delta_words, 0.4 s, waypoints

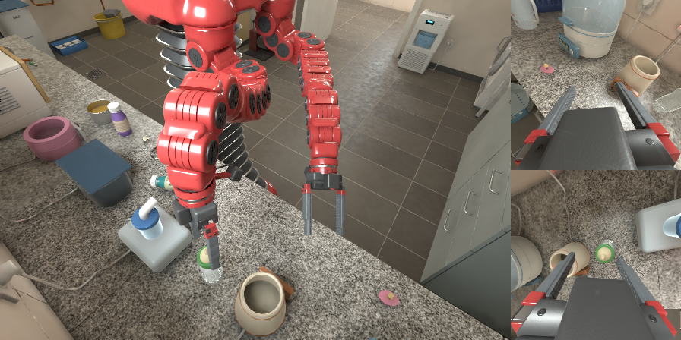R -90 508 229, 2 97 -24, -54 21 82, 80. L 182 567 302, -2 54 -84, -95 -28 -16, 80. Camera 703, 2 76 65, 100 -3 0

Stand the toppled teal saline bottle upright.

R right 0 tipnear 1 ccw 47 tipleft 12 open 1 L right 98 up 19 away 56 tipaway 12 ccw 7 tipleft 7
